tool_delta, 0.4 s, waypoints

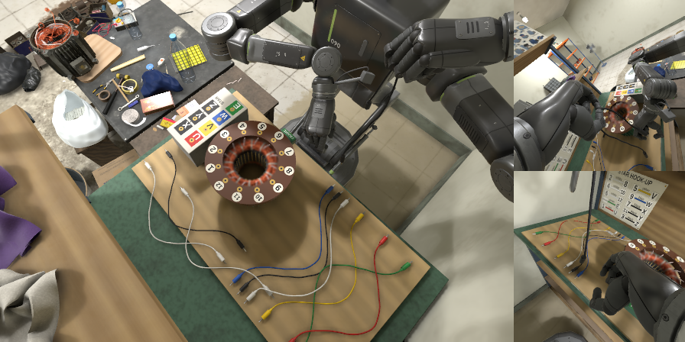R 190 674 349, 32 93 -20, -45 -4 -89, 14, tips 17 26 107, 17 68 108, 6 44 74, -10 40 66, -22 39 60. L 224 358 317, -33 94 7, 92 34 -21, 0, tips 18 -42 106, 19 -51 107, 7 -45 63, -10 -43 56, -22 -42 51. Base. Camera 832, -2 93 37, 100 2 0

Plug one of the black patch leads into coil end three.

R533538501489512487499t500500500i500500500m500500500r500500500l500500500 L500500500t502485490i503514490m500500501r500500500l501501501 B500499500
